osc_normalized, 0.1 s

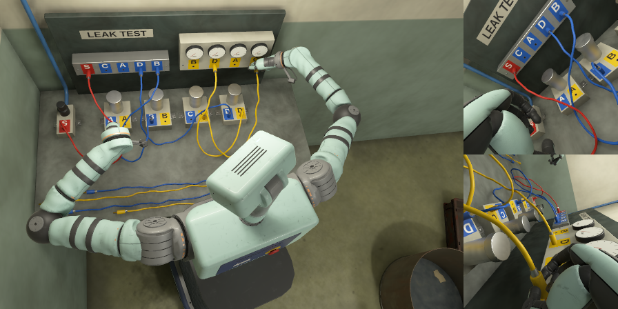R 591 -328 204, 47 8 -88, 20 96 19, 0, tips 17 27 90, 15 48 91, 5 28 65. L 435 263 232, 0 10 -100, -100 0 0, 15, tips 14 -20 91, 14 -58 91, 6 -37 63. Base. Camera -148 249 1340, 33 -27 -90, -38 -92 14

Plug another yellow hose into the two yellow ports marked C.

[0.003, 0.001, -0.001, 0.000, 0.000, 0.000, 1.00, 0.000, 0.000, 0.000, 0.000, 0.000, 0.000, 0.000, 0.000, 0.000, 0.000, 0.000, 0.000, 0.000, 0.000, 0.000, 0.63, 0.000, 0.000, 0.000, 0.000, 0.000, 0.000, 0.000, 0.000, 0.000, 0.000, 0.000, 0.000]
